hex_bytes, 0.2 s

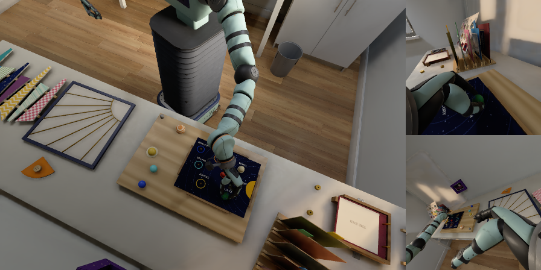R -323 478 742, 93 24 -27, -33 28 -90, 81, tips 13 -10 103, 18 89 104, 3 90 105. L 137 748 123, -26 81 -53, -90 0 44, 9, tips 13 -24 104, 14 -53 105, 5 -37 53. Base. Camera 807, 6 90 43, 100 -7 0

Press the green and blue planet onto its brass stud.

8008008008008008000008008008008008008008008008007E67F981D800800800FFF800800800800800800800800800800800800
